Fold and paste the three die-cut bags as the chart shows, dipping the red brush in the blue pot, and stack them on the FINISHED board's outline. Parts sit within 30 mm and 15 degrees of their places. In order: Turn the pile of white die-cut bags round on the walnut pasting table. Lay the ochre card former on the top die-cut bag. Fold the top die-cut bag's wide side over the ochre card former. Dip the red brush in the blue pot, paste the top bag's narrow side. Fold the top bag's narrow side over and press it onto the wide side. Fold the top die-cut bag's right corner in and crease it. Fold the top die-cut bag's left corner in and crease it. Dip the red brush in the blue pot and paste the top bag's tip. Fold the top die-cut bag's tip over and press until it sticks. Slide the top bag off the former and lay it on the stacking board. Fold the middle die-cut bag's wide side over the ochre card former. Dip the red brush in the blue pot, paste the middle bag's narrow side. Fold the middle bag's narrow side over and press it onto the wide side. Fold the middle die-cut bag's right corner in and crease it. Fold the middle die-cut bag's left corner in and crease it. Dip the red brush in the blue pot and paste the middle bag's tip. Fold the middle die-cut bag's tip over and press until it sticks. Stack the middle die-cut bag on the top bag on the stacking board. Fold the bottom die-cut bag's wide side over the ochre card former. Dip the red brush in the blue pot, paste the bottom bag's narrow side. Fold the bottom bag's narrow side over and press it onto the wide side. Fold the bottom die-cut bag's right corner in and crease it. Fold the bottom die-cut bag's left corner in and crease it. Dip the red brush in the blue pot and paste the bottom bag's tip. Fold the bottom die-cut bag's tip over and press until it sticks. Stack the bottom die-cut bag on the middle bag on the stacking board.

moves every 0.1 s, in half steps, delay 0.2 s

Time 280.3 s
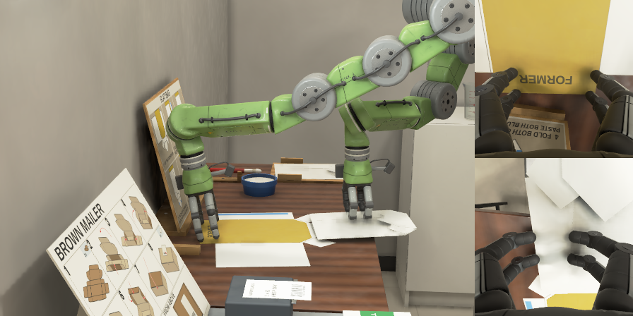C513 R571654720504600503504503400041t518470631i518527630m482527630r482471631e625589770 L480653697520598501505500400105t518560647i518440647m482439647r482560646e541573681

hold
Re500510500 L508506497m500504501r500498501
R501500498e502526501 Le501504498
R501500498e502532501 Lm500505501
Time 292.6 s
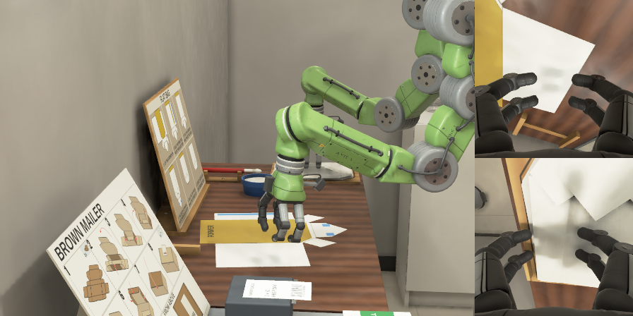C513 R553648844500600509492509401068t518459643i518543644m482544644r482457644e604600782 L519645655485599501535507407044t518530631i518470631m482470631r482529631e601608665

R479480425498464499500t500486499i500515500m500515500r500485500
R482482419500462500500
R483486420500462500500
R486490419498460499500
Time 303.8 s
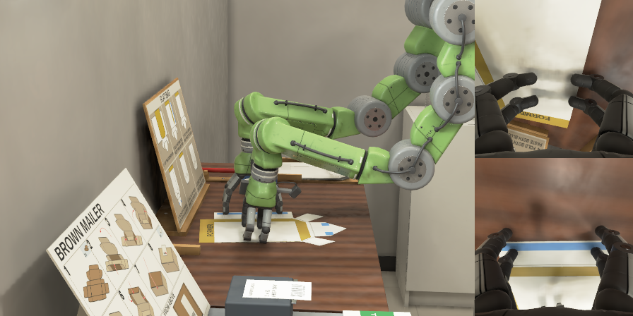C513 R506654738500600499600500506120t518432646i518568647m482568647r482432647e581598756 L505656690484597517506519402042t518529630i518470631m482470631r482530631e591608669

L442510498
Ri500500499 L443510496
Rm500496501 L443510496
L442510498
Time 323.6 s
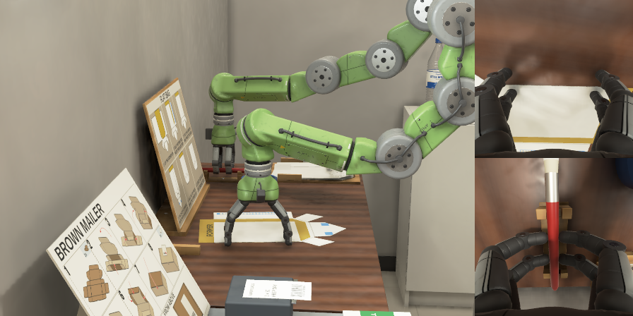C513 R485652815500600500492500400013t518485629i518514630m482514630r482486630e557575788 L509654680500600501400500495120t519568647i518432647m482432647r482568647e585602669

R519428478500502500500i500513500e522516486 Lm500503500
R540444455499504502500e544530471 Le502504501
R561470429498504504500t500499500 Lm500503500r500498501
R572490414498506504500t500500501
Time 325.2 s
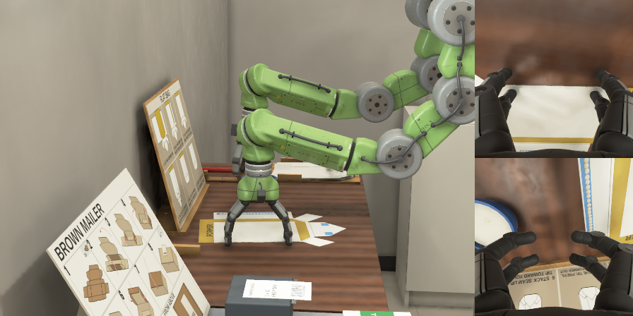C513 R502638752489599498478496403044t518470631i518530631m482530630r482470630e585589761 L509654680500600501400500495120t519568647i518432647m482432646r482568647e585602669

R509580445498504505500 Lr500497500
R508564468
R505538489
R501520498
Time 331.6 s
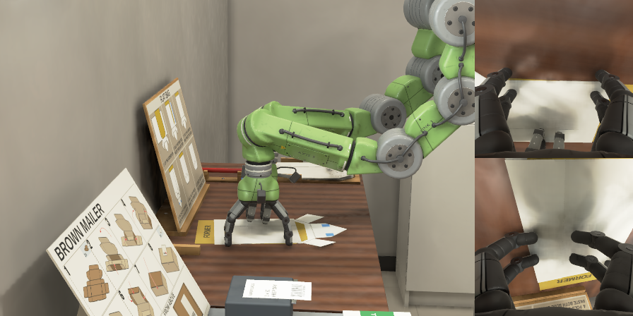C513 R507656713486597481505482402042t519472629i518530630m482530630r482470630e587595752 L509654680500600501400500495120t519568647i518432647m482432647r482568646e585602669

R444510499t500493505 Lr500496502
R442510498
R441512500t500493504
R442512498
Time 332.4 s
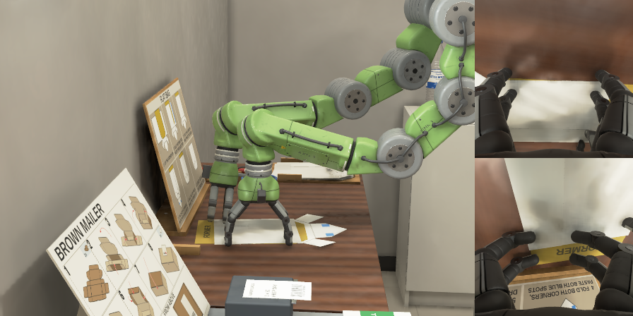C513 R484655712486597482504482402045t519469630i518530631m482530630r482470630e564584747 L509654680500600501400500495120t519568647i518432647m482432647r482568647e585602669

R501498470503498503500
R506506443509498504500t500499501
R506512452t500501500 Lr500497501
R505516480502500501500t500502500 Lm500506502
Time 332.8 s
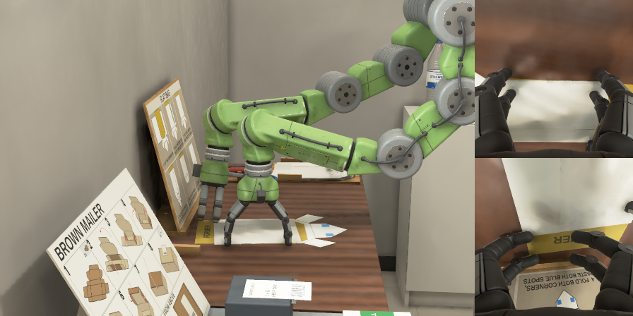C513 R479654709486597482505483402049t518465634i518530631m482530630r482470630e560580744 L509654680499600501400499495120t519568647i518432647m482431646r482567647e585602669

R503516497t500503500 Lr500497501
R507514499
R521512498t501503501
R538512499t501503501
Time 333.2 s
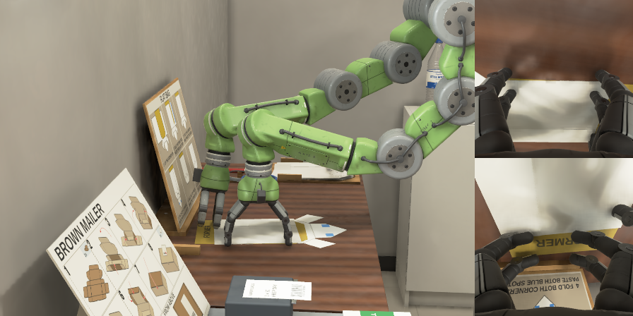C513 R480655704485598486506487401048t518466631i518530631m482530630r482470630e559578740 L509654679500600501400500495120t519568647i518432647m482431646r482568647e585602669

R548512502t501502501
R549510503t500501501 Lm500507503
R549510504
R549510504t500498501
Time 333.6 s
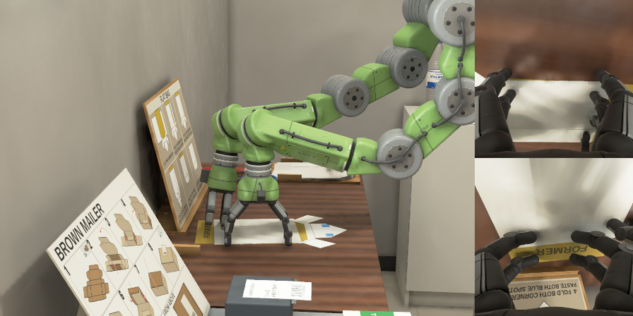C513 R485656703485598486506487401043t519471631i518530630m482530630r482470630e565583742 L509654679500600501400500495120t519568647i518432647m482431646r482567647e585602669

R547510504
R547508504t500497502 Lm500507502r500498501
R547508504t500496502
R547508504
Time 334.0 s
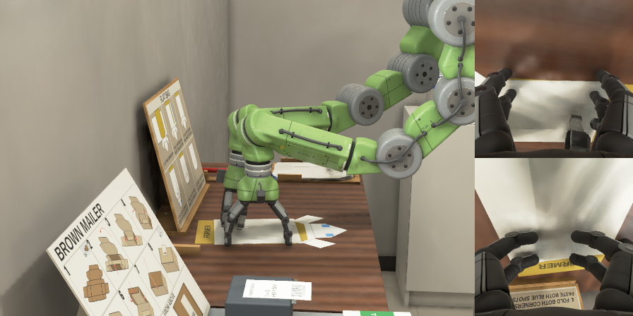C513 R494656704484598486506486401042t519472630i518530631m482530630r482470630e574588744 L509654679500600501400500495120t519568647i518432647m482431647r482568647e585602669

R547510504 Lm500507501
R547510504t500496502e540526514 Le504502502
R547510504
R546510505t500497503
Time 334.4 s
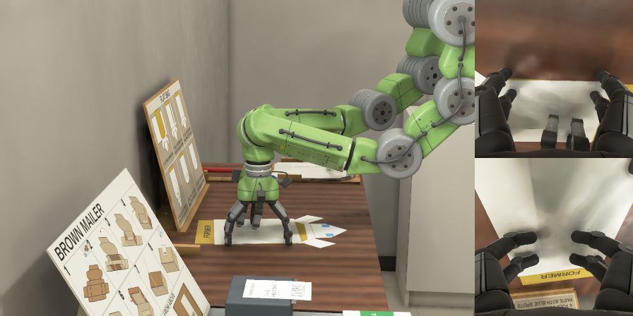C513 R504656704484598486506486401043t518471630i518530630m482530630r482470630e583592747 L509654680500600501400500495120t519568647i518432647m482432647r482568647e585602669

R546510505t500497503 Lr500497500
R549510504
R549510504
R549510504 Lr500497501
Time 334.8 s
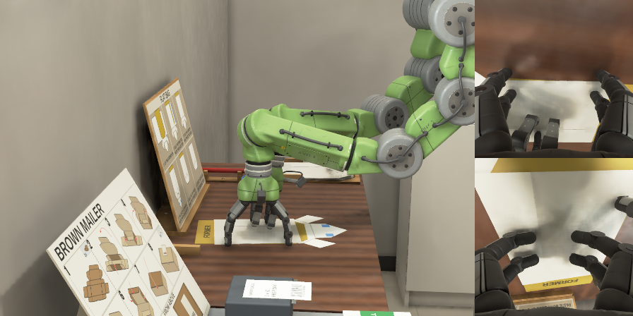C513 R512656705484598486506487401044t518470630i518530630m482530630r482470630e590596749 L509654680500600501400500495120t519568647i518432647m482432646r482568647e585602669

R547510504 Lm500508503
R545510503
R530502502 Lr500497502
R514494502
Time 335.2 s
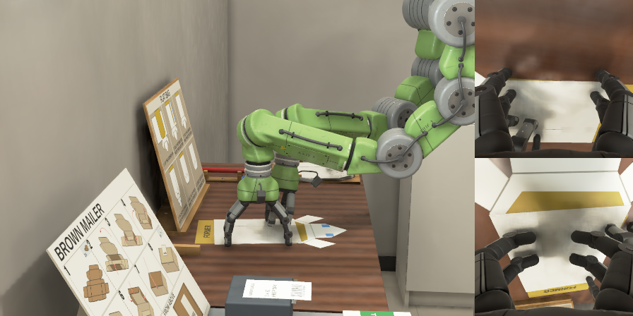C513 R522656705484598486506487401044t518470631i518530631m482530630r482470630e598598752 L509654680500600501400500495120t519568647i518432647m482431646r482568646e585602669

R504492502
Rt500500499
Rt500502498
Lm500508502
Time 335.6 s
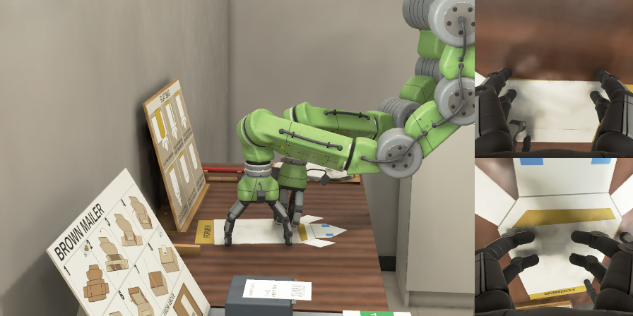C513 R526655706485598486506486401046t518468633i518530631m482530630r482470630e601598754 L509654680500600501400500495120t519568647i518432647m482432647r482568647e585602669

hold
hold
R498500499t500501500
hold
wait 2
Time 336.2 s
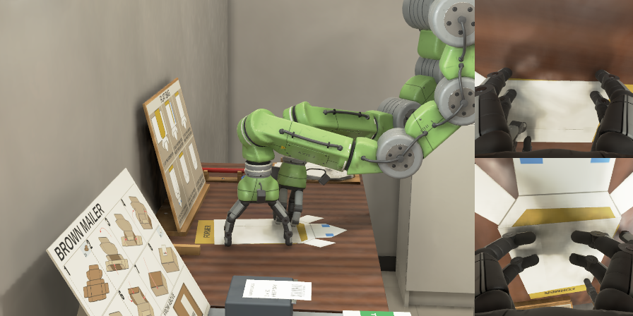C513 R525654706485598485505486401044t518470631i518530631m482530630r482470630e601598754 L509654680500600501400500495120t519568647i518432647m482432647r482568647e585602669

R506494511501516498500 L504510500
R509486524503530499500 L504508500
R511482529503536499500 Lm500508502
R513484530503534499500
R515488529503536499500
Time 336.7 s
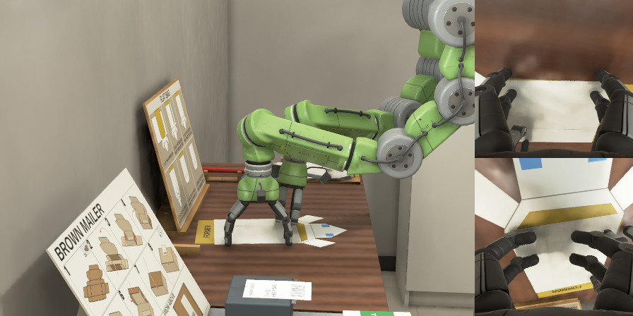C513 R526653708484598488495487401044t518470631i518530630m482530630r482470630e602598754 L509654680500600501400500495120t519568647i518432647m482432647r482568647e585602669

R520494529503536499500
R524502530503534499500
R527504532503534497500
R529508533503536497500
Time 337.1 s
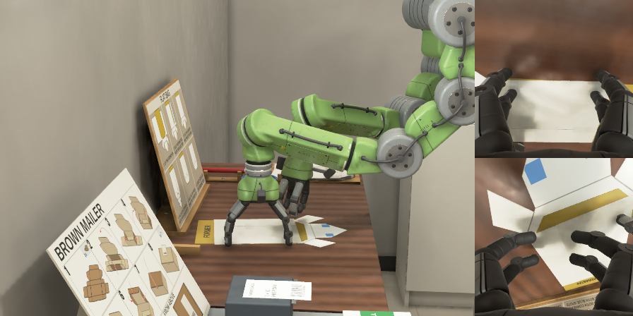C513 R529651714482598494469488406044t518470631i518530630m482530630r482470630e607597757 L509654680500600501400500495120t519568647i518432647m482432647r482569647e585602669

R527506532503536499500 Lr500496501
R527508532503534499500
R525506531502534496500
R526506534502536496500
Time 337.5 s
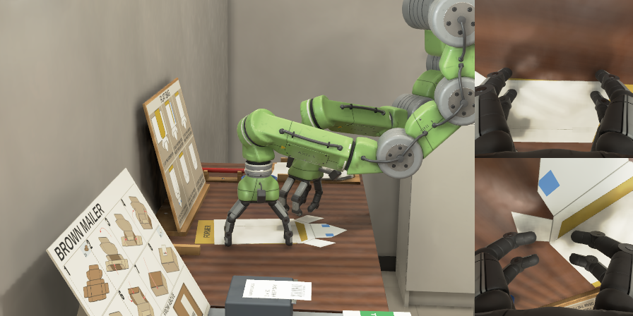C513 R535652722483598500445491417044t518470631i518530631m482530630r482470630e612597760 L509654680500600501400500495120t519568647i518432647m482432647r482569647e585602669

R525508531501534498500
R516514518501520498500
R505520504
R500520500 Lr500495501
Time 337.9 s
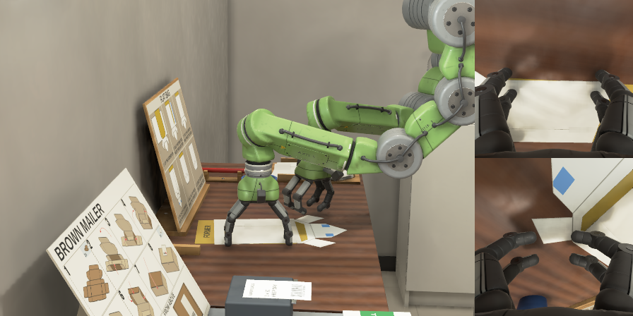C513 R540653728485599505426492433044t518470631i518530631m482530630r482470630e617596763 L509654680500600501400500495120t519568647i518432647m482432647r482569646e585602669

R501514498
R499506497
hold
hold
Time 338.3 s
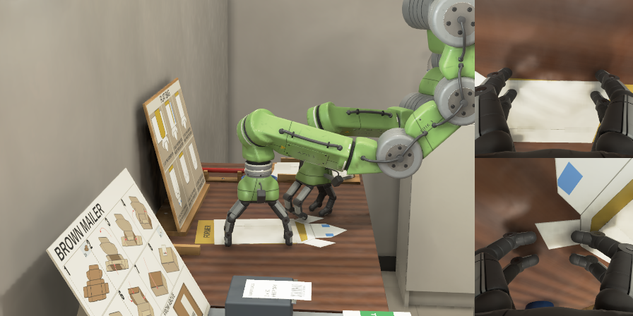C513 R541657729486599506424493436044t518470630i518530631m482530630r482470630e617597763 L509654680500600501400500495120t519568647i518432647m482432647r482569646e585602669

R500502496
R499502493 L503506499m500507502
R496502489 Lr500494502
R496502489498500504500
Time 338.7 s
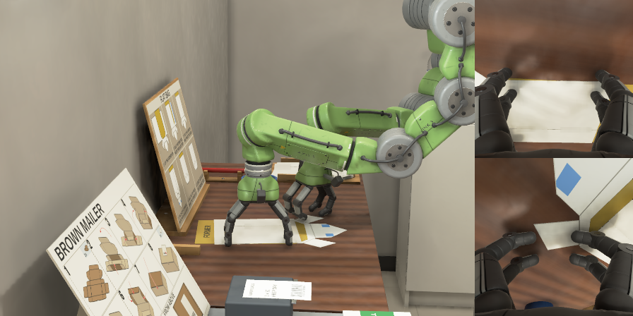C513 R541657729486599506424493435044t518470630i518530631m482530630r482470630e616597763 L509654680500600501400500495120t519568647i518432647m482432647r482569646e585602669

R498496495491500511500
R502490496485502519500
R501486498485502519500 Lm500506502
R500484496489500515500t500503500 Lr500495502
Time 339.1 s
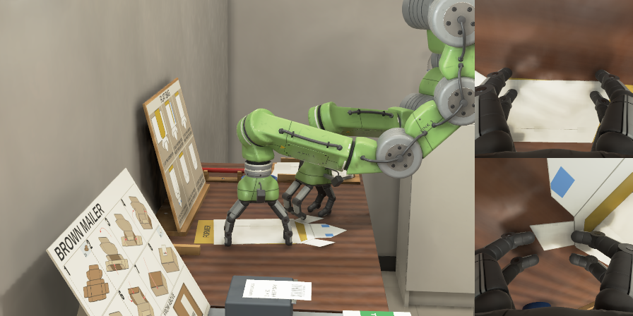C513 R540656727482598502424487436046t518468631i518530631m482530630r482470630e617597763 L509654680500600501400500495120t519568647i518432647m482433647r482568647e585602670

R498486495494500508500 Lm500505502
R496488494t500504499e502506501 Le504500500
R493482490t500505498
R491478487501500498500 Lm500503501
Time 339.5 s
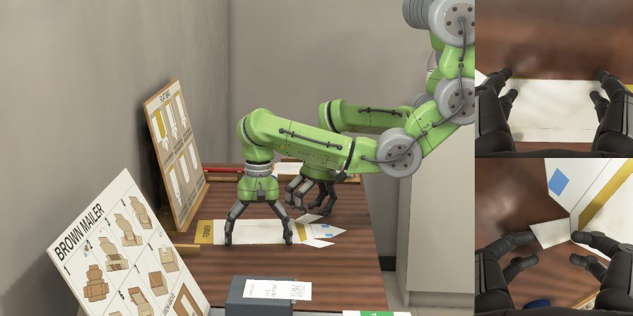C513 R540654727473596496426477437046t518468632i518530631m482530630r482470630e624597767 L509654680500600501400500495120t519568647i518432647m482434647r482567647e585601669

R490476484502500496500 Lr500496501
R488476483504500495500 Lr500497501
R486478483504500495500t500499500 Lm500502501
R484482482505500494500
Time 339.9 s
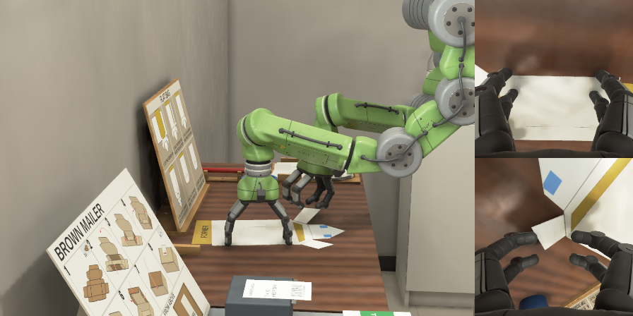C513 R538649725475597497425478437042t518471630i518530631m482530630r482470630e621597765 L509654680500600501400500495120t519568647i518432647m482434647r482567647e585601669

R479484479505496494500 Lm500501500r500497500
R476488476504492495500t500501501 Lr500498500
R477494474503492497500
R478498475503492497500 Lm500501500
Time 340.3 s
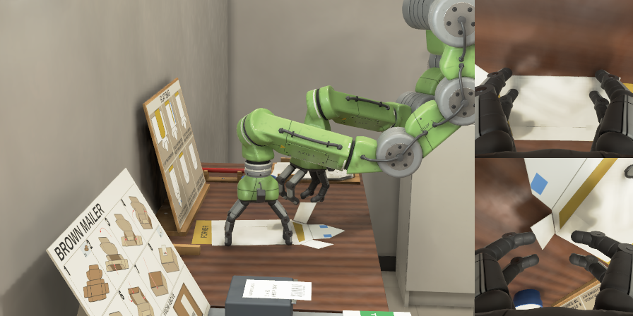C513 R534645721479598500426484435044t518470630i518530630m482530630r482470630e614595761 L509654680500600501400500495120t519568647i518432647m482434647r482567647e585601669

R479508473501490498500t500499500 Lm500501500
R482516472500490500500 Lm500500501r500499501
R485524476499490502500
R485526480496492505500
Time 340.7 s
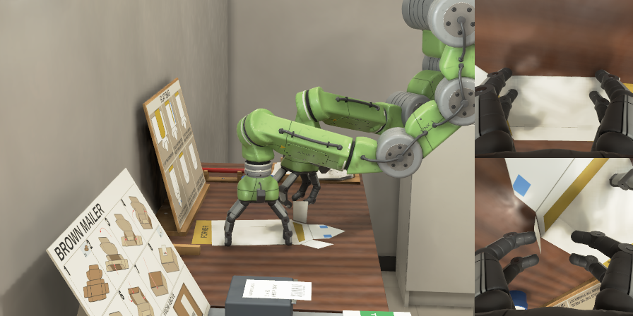C513 R529646715481598500430487430044t518470631i518530631m482530630r482470630e606595756 L509654680500600501400500495120t519568647i518432647m482433647r482567647e585601669

R488526483493494506500 Lm500499500r500500501
R489522486493498506500 Lm500499499r500501500
R493520490496500505500
R497518497 Lm500498499r500501499
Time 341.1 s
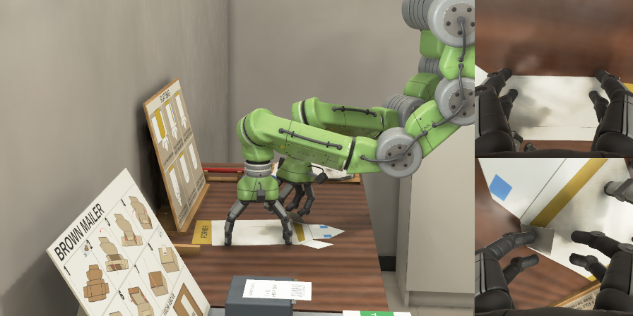C513 R526652711479598496434483427044t518470631i518530631m482530630r482470630e604596755 L509654680500600501400500495120t519568647i518432647m482434648r482566648e585601669

hold
R500502500
Lm500498500
Lm500497500r500502500
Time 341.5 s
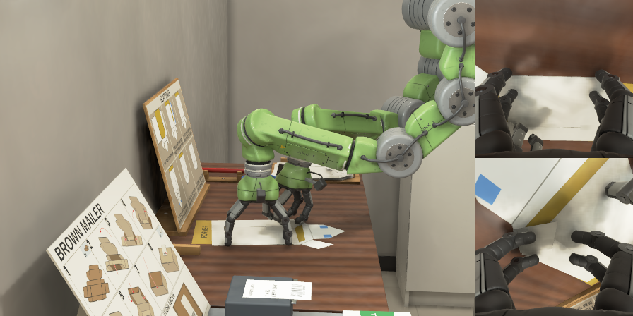C513 R525655710477597495434481427044t518470631i518530631m482530630r482470630e604597754 L509654680500600501400500495120t519568647i518432647m482433647r482567647e585601669

hold
hold
Lm500499499
R501500507 L504508500
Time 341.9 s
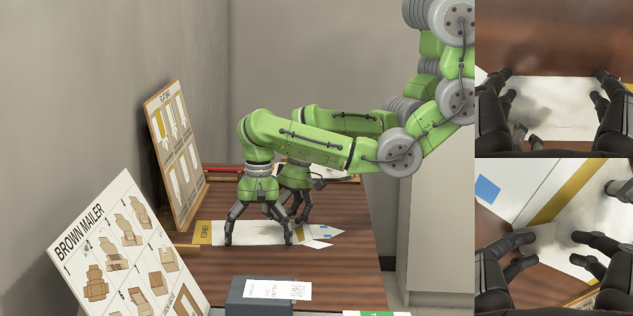C513 R525655710477597495434481427044t518470631i518530631m482530630r482470630e604597754 L509654680500600501400500495120t519568647i518432647m482431647r482568647e585601669

R503500523502500501500 L504510500
R504504530503500503500 L504512500
R502514521
R500520509
